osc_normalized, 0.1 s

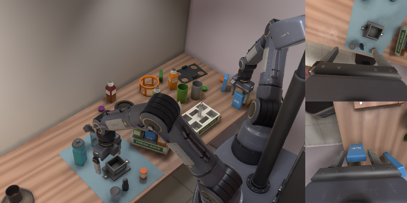R 273 -550 839, 0 0 -100, 98 -21 0, 72. L 498 252 961, 0 0 -100, 0 -100 0, 110. Base. Camera -95 878 2092, 39 -61 -68, -82 -57 4

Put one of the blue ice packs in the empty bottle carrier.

[0.000, 0.000, 0.000, 0.000, 0.000, 0.000, 0.09, 0.000, 0.000, 0.000, 0.000, 0.000, 0.000, -1.00, 0.000, 0.000, 0.000]
